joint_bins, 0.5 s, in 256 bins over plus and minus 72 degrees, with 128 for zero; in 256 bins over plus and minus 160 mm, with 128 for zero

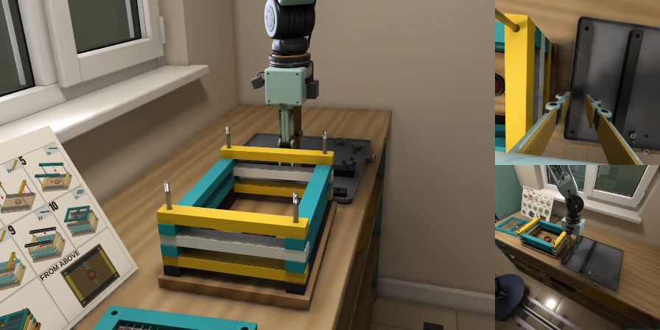R joints 24 51 102 0 27 -52, 754 -316 70, 0 0 -100, 48 -88 0, 38. Torso joints 252. Base. Camera 31 433 492, 71 -60 -37, -66 -75 -5

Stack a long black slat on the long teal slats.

124 131 122 128 131 132 55 128 128 128 128
